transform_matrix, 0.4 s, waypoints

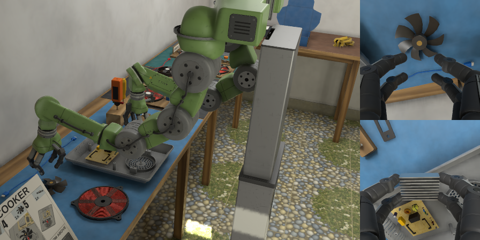R 436 -199 86, 1 -1 -100, -88 47 -1, 58, tips 18 -38 147, 18 36 147, -18 36 147, -18 -38 146. L 614 184 87, 19 -8 -98, 38 93 -1, 42, tips 19 30 146, 18 -28 146, -18 -28 146, -18 28 146. Base. Camera -193 1188 925, 27 -85 -46, -94 -33 6
right matrix: -0.466 -0.885 0.008 0.436 -0.885 0.466 -0.015 -0.199 0.010 -0.014 -1.000 0.086; gripper: 0.058; thumb: 0.018 -0.038 0.147; index: 0.018 0.036 0.147; middle: -0.018 0.036 0.147; ring: -0.018 -0.038 0.146
left matrix: -0.907 0.378 0.186 0.614 0.369 0.926 -0.082 0.184 -0.203 -0.006 -0.979 0.087; gripper: 0.042; thumb: 0.019 0.030 0.146; index: 0.018 -0.028 0.146; middle: -0.018 -0.028 0.146; ring: -0.018 0.028 0.146
base: 0.000 0.000 0.000

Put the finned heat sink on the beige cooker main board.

right matrix: -0.188 -0.982 0.011 0.480 -0.982 0.188 -0.005 -0.094 0.003 -0.012 -1.000 0.086; gripper: 0.044; thumb: 0.018 -0.020 0.143; index: 0.018 0.011 0.140; middle: -0.018 0.010 0.140; ring: -0.018 -0.012 0.140
left matrix: -0.905 0.378 0.194 0.614 0.369 0.926 -0.084 0.184 -0.211 -0.004 -0.977 0.086; gripper: 0.045; thumb: 0.019 0.030 0.147; index: 0.018 -0.031 0.146; middle: -0.018 -0.031 0.146; ring: -0.018 0.030 0.146
